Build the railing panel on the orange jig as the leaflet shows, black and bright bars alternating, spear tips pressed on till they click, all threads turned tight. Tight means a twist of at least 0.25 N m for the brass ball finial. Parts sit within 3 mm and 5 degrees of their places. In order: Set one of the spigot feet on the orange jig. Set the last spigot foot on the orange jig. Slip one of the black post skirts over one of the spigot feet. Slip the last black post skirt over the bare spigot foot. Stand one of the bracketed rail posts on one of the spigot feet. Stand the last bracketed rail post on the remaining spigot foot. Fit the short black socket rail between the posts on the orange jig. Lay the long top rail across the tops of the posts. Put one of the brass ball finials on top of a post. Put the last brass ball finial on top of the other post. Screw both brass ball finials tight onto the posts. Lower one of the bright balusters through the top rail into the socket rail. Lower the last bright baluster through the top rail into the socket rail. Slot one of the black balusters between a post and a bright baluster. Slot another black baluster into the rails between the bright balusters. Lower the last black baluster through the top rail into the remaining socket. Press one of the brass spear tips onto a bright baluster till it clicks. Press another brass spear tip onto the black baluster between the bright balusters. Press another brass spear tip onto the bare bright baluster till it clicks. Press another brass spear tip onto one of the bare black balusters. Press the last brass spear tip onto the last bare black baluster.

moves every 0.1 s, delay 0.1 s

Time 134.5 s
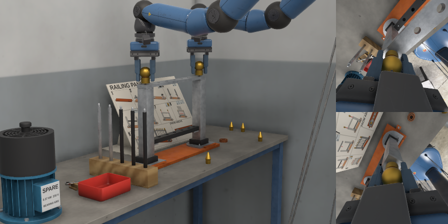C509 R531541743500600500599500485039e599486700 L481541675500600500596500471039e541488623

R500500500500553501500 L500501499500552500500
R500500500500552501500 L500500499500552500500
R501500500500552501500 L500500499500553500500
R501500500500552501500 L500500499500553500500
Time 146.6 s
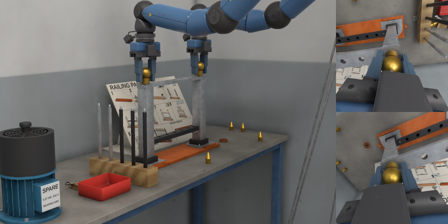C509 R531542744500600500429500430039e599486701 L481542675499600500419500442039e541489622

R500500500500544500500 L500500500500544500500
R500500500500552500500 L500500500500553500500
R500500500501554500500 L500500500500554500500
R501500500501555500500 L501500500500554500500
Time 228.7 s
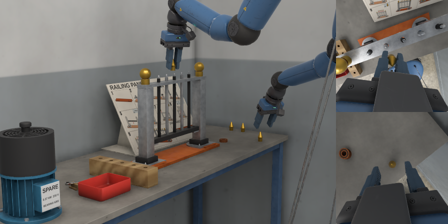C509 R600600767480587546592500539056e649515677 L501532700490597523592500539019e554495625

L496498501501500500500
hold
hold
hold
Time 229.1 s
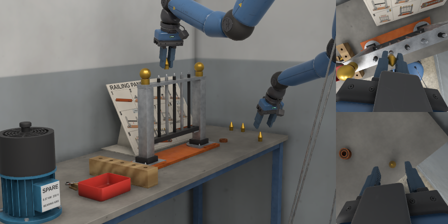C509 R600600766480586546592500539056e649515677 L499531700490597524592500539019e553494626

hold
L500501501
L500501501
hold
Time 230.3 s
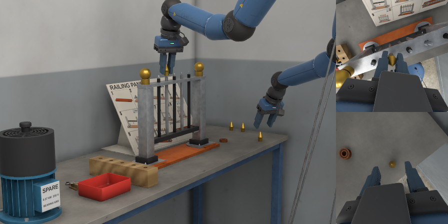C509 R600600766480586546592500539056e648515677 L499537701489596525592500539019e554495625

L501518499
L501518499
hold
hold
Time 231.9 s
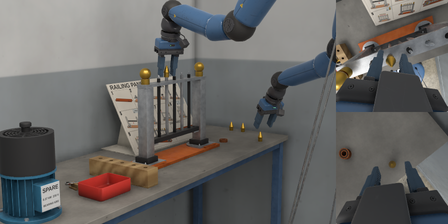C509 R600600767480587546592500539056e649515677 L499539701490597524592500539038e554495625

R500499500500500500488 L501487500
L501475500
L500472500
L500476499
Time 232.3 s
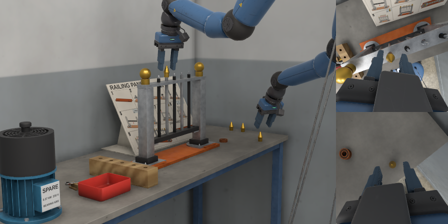C509 R600600767480587546592500539044e648515677 L499532701490597524592500539038e553494626

L500485500
hold
hold
hold
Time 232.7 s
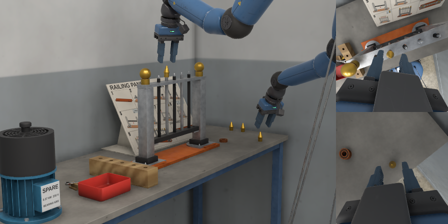C509 R600600767480587546592500539044e648515677 L499527701490597524592500539038e552493627

R498512503
R497524506
R496527508 L500500500
R496524508499500500460
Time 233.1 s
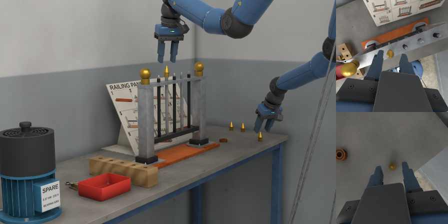C509 R599608769481586546592500539044e644513684 L499527701490597524592500539038e552493627

R497518506499500500460
R498512503500500500460
R500506501
R500501500500500501470
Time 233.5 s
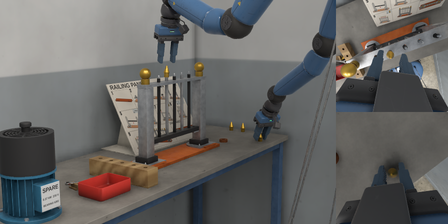C509 R598614771480587546592500539021e640511692 L499527701490597523592500539038e552493627

hold
hold
hold
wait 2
R500486500 L510498489502500501500
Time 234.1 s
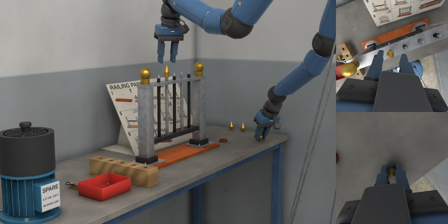C509 R598614771480587546592501539019e640511692 L499527701490597524592500539038e552493627

R500471499 L521498477503500502500
R497463496 L529499468504499502500
R493462493501500499500 L534500463504499502500
R483462486501501499500 L535503461503500502500
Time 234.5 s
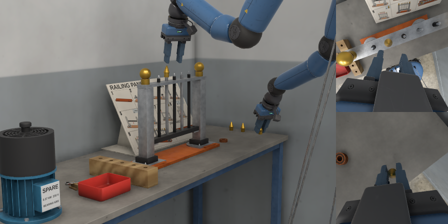C509 R597604770480587545592501539019e645514683 L506526693488595527592500540038e559501618

R473464479500502499500 L534506463503500501500
R468466475 L534510464503500501500
R466466475500501499500 L534513464
R466466475500500499500 L534515464501500500500
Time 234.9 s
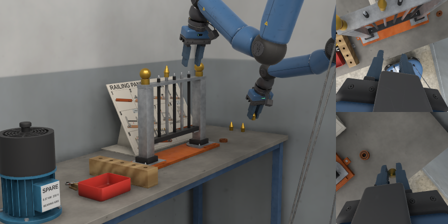C509 R587587762482587546593499538019e647515675 L522529676485593533592501540038e573512601

R466465474 L534516464501500500500
R467466474500499500500 L534517464
R466466474 L534518464501500500500
R465466474500498500500 L533519465
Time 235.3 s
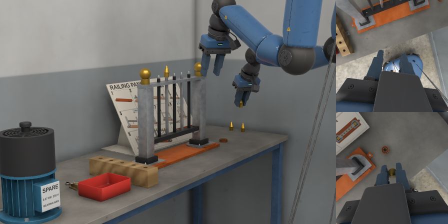C509 R571572751483587547593498538019e644515674 L537536659485593534592501540038e588516582

R465466475500497499500 L533519465
R465467475500496500500 L533519465
R464467474500495501500 L533519467
R464468474500494501500 L527516472
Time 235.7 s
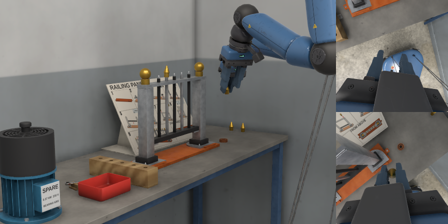C509 R556557739481587546591497542019e637514675 L551544643485593535592500540038e603513560

R463468474500493500500 L520512479
R461469474499491501500 L511507489
R460471475499490501500
R458475475500489501500
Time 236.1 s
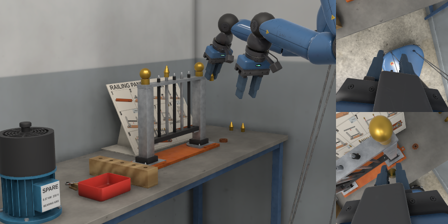C509 R539543728476587544586498551019e626511675 L560550634484592535592500540038e610508546

R456478475500487501500
R454482475499485501500
R453486476499484500500
R459492480499484500500
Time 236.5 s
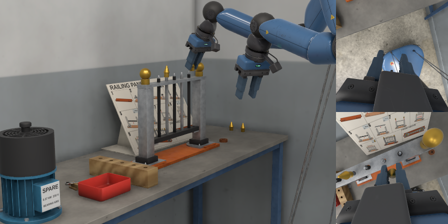C509 R516532716466587536572499569019e609503675 L560550634485593535592500540038e610508546

R467497486499487501500
R482500492499492501500
R495500498
hold
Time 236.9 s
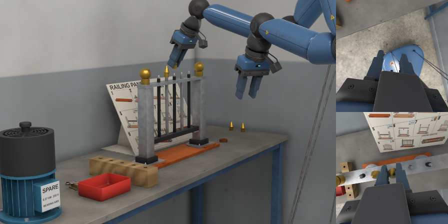C509 R504531710460587529560500580019e604499676 L560550634485593535592500540038e610508546

hold
hold
hold
hold
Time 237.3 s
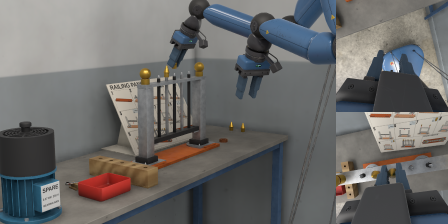C509 R505531711460587529560501580019e604499676 L560550634485593535592500540038e610508546

L499499499
L500499499
hold
hold
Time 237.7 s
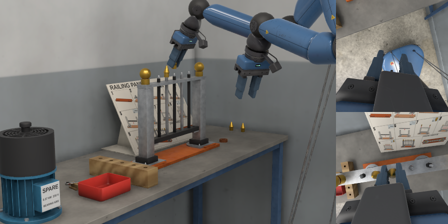C509 R504531711460587529560501580019e604499676 L560550634485593535592500540038e610508546

L500500500
R500503500
R500508501
R501511501
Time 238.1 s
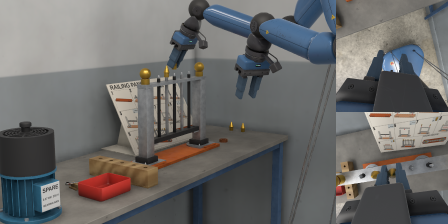C509 R504533711460587529560500580019e604499676 L560550634485593535592500540038e610508546

R501511500
R500511500
R500510500
R500512500
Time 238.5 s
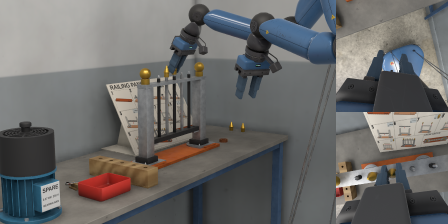C509 R504536711459586530560501580019e605500676 L560550634485593535592500540038e610508546

R500516501500500499500
R500517501
hold
hold
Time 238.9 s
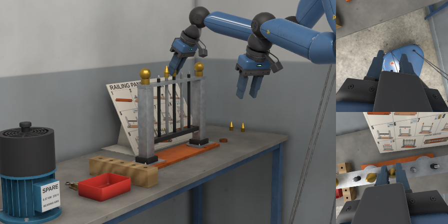C509 R504538711458586531560501580019e605500676 L561549633485592535592500540038e610508546

hold
R501507500499500498519
R501502499
R500501500
hold
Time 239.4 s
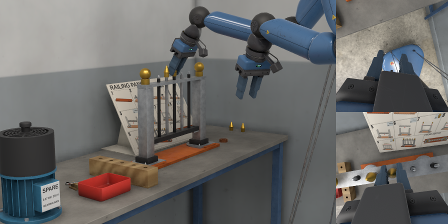C509 R504538711460587530560500580036e605500676 L560550634485593535592500540038e610508546

hold
hold
hold
hold
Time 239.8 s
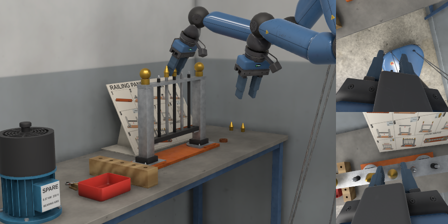C509 R504538711460587530560500580038e605500676 L560550634485593535592500540038e610508546

R499486500
R500472500500500500506
R505468501500501500500
R512471503500502500500
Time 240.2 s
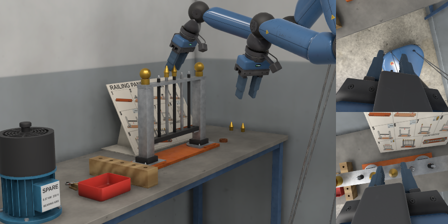C509 R504530711460587530560500580041e604499676 L560550634485593535592500540038e610508546

R527482508499506500500
R541495513499509500500
R548504516499510500500
R550508517499510500500
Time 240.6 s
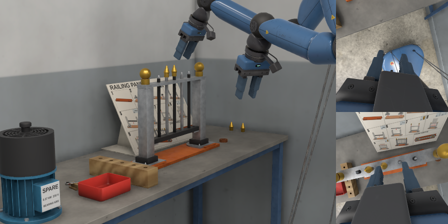C509 R518524715463587533568501574044e613505676 L560550634485593535592500540038e610508546

R550511518499509501500
R549513518500509500500
R549516519500509500500
R547517520500508500500
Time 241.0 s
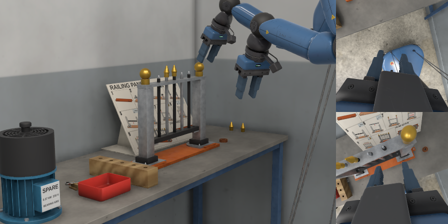C509 R540529722467587537577503564044e630512675 L560550634485593535592500540038e610508546

R546519521500507500500
R545520521500507499500
R544522521500506499500
R543523521501505499500
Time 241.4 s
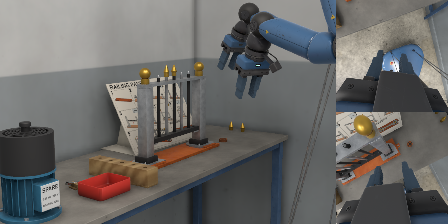C509 R561538731471587540584503555044e645515671 L560550634485593535592500540038e610508546

R542525522501505499500
R541525522501505499500
R541526522501506500500
R540527522501506500500
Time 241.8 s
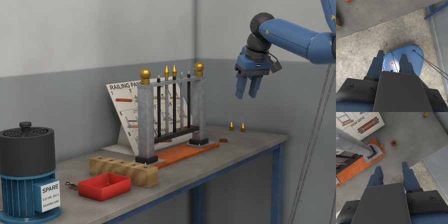C509 R580549741475587543588502548044e655516665 L560550634485593535592500540038e610508546

R540528521501507499500
R540528521500508499500
R540528521500508499500
R539528521501509499500
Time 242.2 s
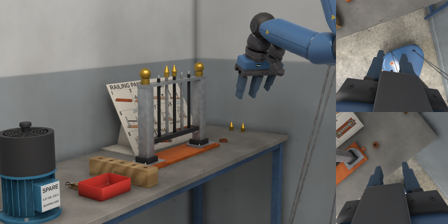C509 R596560749479587545592501540044e659516661 L560550634485593535592500540038e610508546

R540530520501510499500
R540530520501511499500
R539530520500512500500
R539530520500512500500
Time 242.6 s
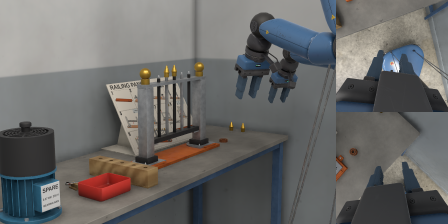C509 R616575759488587548597500524044e658516659 L560550634485593535592500540038e610508546

R539531520501512499500
R539531519501513499500
R538531519500515500500
R537531518500515500500
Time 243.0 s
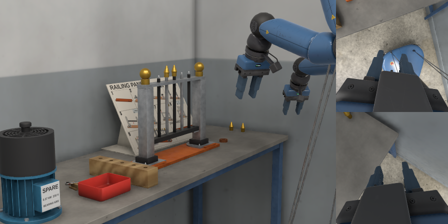C509 R634589767498587550600500504044e656516664 L560550634485593535592500540038e610508546

R531526515500512499500
R524519512500509499500
R513510507500506500500
hold
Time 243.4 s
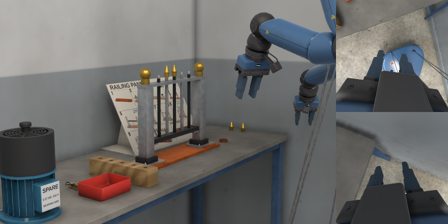C509 R646599773506587549599500488044e655516671 L560550634485593535592500540038e610508546

hold
hold
hold
B503500500
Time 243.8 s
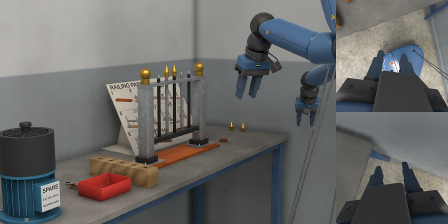C509 R646600773507587549599500487044e655516672 L560550634485593535592500540038e610508546

B508500500
B513500501
B518500501
B523500501
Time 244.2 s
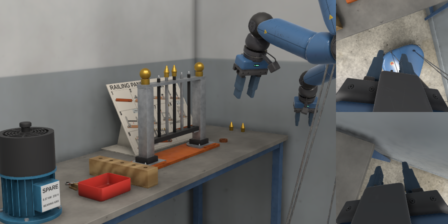C509 R643599775506587550599500487044e651516675 L557549636484592535592500540038e606508549

B528500501
B532500501
B535500501
B537500502
